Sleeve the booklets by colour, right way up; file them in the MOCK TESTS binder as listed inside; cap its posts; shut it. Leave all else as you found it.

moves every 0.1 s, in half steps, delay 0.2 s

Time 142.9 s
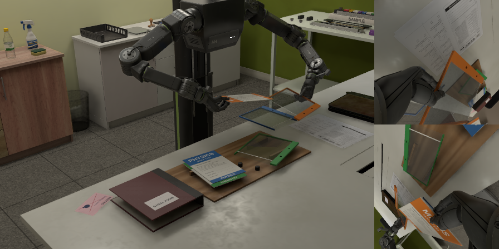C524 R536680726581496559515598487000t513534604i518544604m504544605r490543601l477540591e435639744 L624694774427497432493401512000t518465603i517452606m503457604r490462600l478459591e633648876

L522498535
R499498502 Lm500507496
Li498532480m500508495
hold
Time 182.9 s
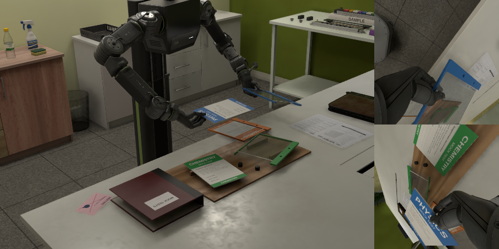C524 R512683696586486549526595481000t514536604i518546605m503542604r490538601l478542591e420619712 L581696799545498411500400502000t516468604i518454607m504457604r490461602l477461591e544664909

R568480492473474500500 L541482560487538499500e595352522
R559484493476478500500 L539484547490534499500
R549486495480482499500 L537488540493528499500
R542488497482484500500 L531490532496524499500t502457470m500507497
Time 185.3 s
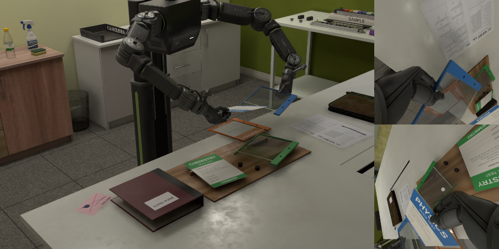C524 R534678693568506573533586462000t514536604i518546605m503542604r490538601l478542591e440619707 L602694782437506422484401505000t514468604i518454607m502457605r490460602l477461591e587625867

L499498502498500499500 B499504467
R497496503 L497496503t499458470i497532481 B498506452
B498506445
B498506448
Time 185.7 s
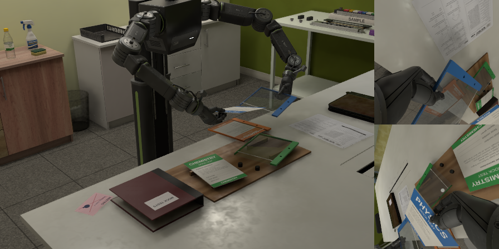C524 R527679691572506570531586460000t514535604i517546604m503542604r491538601l478542591e434619709 L600695777434506425484401506000t514468604i518454607m502457605r490460602l477461591e589625862

B499505459
B499503477
Lt500458471m502507496r502508496
hold
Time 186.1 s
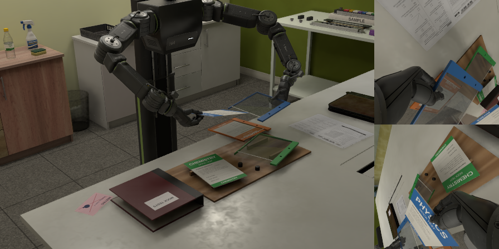C524 R505678686581506558525586456000t514535604i517546604m503542604r491538601l478542591e416619718 L590694760423506436485402509000t513468604i518454607m502456605r489460602l477461591e592625846

hold
hold
Lr501507496
hold
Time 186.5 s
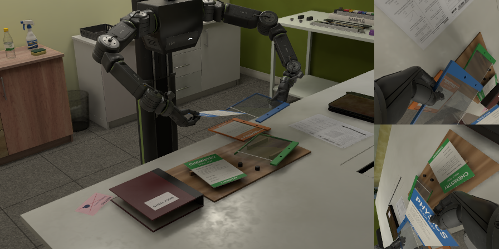C524 R504678686582506557525586455000t514535604i517546604m503542604r491538601l478542591e415619718 L589694758423506437485402509000t514468604i518454607m503456605r490460602l477461591e592625845

hold
R502504510505502497500 L500500503494500498500
R501512517510506495500 L500500503488500495500
R502516523512508495500 L497502503484500494500
R502516523512508495500 L497502503482500493500
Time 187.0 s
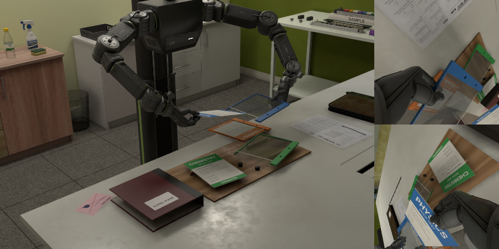C524 R504679686582504556525587457000t514535604i517546604m503542604r491538601l478542591e415619718 L589694758423506437484402511000t514468604i518454607m503456605r490459602l477461591e592625845

R501510517510506495500 L499504504484500494500
L500502503484500494500
hold
L499500502494500498500
